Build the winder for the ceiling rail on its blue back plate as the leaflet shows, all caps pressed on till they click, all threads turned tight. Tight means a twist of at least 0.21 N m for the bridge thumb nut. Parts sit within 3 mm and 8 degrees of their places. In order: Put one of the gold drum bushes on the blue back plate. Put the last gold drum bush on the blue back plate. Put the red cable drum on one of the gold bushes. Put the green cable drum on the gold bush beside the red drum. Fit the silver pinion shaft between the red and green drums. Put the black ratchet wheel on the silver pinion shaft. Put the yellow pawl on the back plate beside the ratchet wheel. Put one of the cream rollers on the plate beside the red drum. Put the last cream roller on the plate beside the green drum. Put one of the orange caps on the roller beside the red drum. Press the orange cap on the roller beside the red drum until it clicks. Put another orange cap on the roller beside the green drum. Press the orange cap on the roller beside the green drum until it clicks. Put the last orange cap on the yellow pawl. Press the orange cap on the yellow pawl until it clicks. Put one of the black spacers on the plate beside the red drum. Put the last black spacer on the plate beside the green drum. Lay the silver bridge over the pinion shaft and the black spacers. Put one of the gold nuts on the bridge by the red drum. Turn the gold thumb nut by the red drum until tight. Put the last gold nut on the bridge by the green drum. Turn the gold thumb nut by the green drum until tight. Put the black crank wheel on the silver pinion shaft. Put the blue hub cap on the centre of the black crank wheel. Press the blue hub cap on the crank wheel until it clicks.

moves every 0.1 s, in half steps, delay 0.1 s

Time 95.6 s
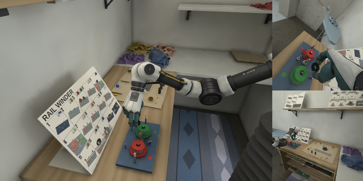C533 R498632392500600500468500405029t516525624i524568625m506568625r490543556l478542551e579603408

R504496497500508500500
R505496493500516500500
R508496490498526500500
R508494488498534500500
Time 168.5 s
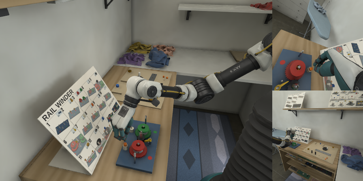C533 R486635375500600500438500421007t515537624i524559626m506560625r490540564l479540558e573606417

Rr500500502
Ri499501500
Rl500499501
hold
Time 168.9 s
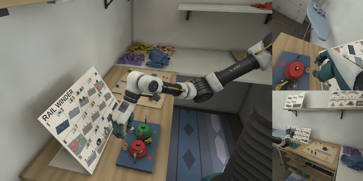C533 R486632375500600500438500421022t515528624i524566626m506565626r490540566l479539559e572606417

B501500497
R504496499 B503501488
B506503476
B509504463
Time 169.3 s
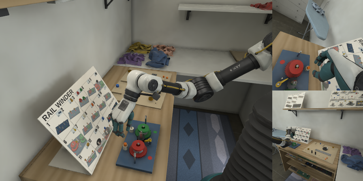C533 R485632379500600500437500423022t515528624i524566626m506565626r490540566l478539560e573606417

B512504451
B515505441
B517506434
B518506429
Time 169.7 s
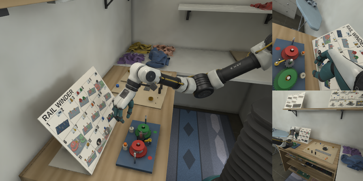C533 R485632405500600500424500436022t515528624i524566626m506565626r490540566l478539560e578606428

B519506425
B520506423
B519506425
B518506430
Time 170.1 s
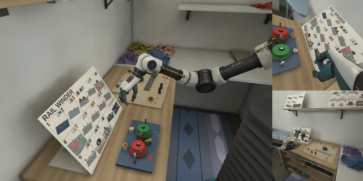C533 R491632438500600500411500454022t515528624i524566626m506565626r490540566l478539560e587606440

B516506435
B514505444
B511504454
B509503466
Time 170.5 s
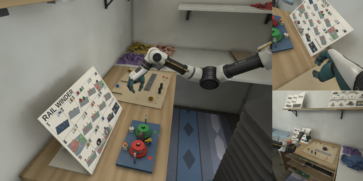C533 R501632462500600500404500470022t515528624i524566626m506565626r490540566l478539560e596606447

B506502478
B502501490
hold
hold
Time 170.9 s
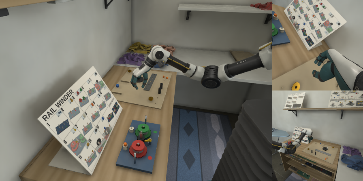C533 R504632467500600500403500474022t515528624i524566626m506565626r490540566l478539560e598606449

hold
hold
hold
R510498508500508500500t500499500i500501500m500501500
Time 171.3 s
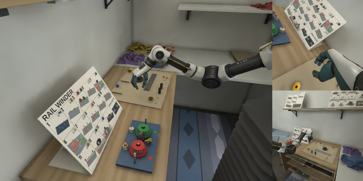C533 R504632467500600500403500474022t515528624i524566626m506565626r490540566l478539560e598606448

R518498523500516500500
R530500539500526500500
R536500550500532500500
R539504556500536500500
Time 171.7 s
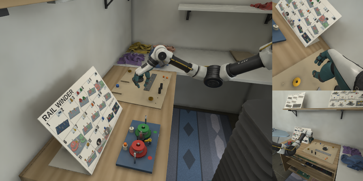C533 R508633473500600500401500488024t515527624i524566626m506566626r490540566l478539560e602607451

R539502556500538502500
R539504556500538500500
R539504556500538500500
R539502556502538500500
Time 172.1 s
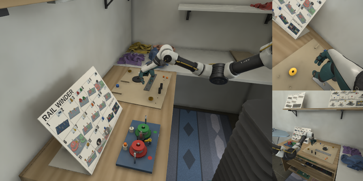C533 R516635487500600499402500519024t515527624i524566626m506566626r490540566l478539560e614606460

R539502556502538500500
R539502556500538500500
R539504556500538500500
R539504558500538500500
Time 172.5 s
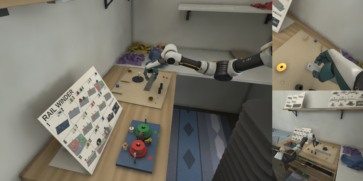C533 R524636500499600500411500545024t515527624i524566626m506566626r490540566l478539560e622604465

R541504558502540500500
R541504556500538500500
R539504556500538500500
R539502558500538500500
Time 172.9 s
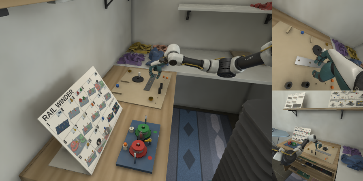C533 R531637511499600499425500566024t515527624i524566626m506566626r490540566l478539560e626602468

R539504556502538498500
R539502556502538498500
R539502556500538500500
R539502556500538500500
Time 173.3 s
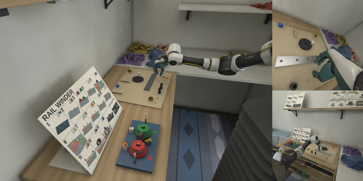C533 R540639525500600500449500586024t515527624i524566626m506566626r490540566l478539560e627599471

R539504556502540500500
R539502556502538500500
R539506556500538500500
R535514548500534500500
